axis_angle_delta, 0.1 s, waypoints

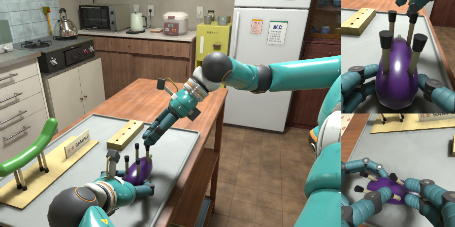R 480 239 111, 38 59 -71, 60 -74 -30, 17, tips 0 -17 145, 12 16 146, -12 16 146. L 462 317 38, 37 -81 -45, -91 -42 1, 45, tips 0 31 145, 12 -31 146, -12 -31 146. Base. Camera 72 643 450, 59 -69 -43, -76 -65 1

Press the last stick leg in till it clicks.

right position: 0.0 0.1 -0.9; rotation: -0.23 0.97 0.07 0.7; gripper: 1.7; thumb: 0.0 0.0 0.0; index: 0.0 0.1 0.1; middle: 0.0 0.0 -0.1
left position: 0.0 0.1 -0.1; rotation: -0.52 -0.83 0.19 0.3; gripper: 3.0; thumb: 0.0 -3.3 -1.2; index: 0.0 2.8 -0.9; middle: 0.0 2.7 -1.0
base: 0.0 0.0 0.0
